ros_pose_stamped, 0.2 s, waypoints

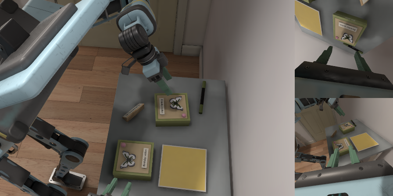R 478 -156 166, 4 91 -42, 100 -1 7, 30. L 498 235 142, 57 -2 -82, -28 94 -21, 70. Base. Camera 644 -454 1027, -18 56 -81, 95 31 0
right_pose: {position: {x: 0.4784, y: -0.1555, z: 0.1660}, orientation: {x: -0.584, y: -0.607, z: -0.403, w: 0.357}}
right_gripper: {position: 0.0302}
left_pose: {position: {x: 0.4981, y: 0.2345, z: 0.1415}, orientation: {x: -0.166, y: 0.940, z: -0.062, w: 0.293}}
left_gripper: {position: 0.0698}
base: {forward: 0.0000, left: 0.0000, turn_left: 0.000}

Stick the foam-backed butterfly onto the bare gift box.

finished: true
